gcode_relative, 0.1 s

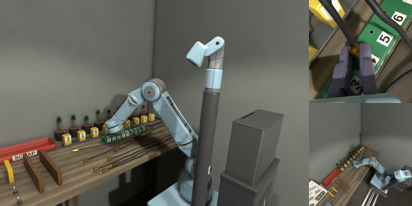R 607 64 48, 58 -65 -50, -75 -66 -1, 11. Base. Camera -342 725 510, 68 -69 -23, -70 -71 5

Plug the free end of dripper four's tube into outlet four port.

G91 G1 X0.0 Y0.0 Z0.0 A0.0 B0.0 C0.0 S23.7
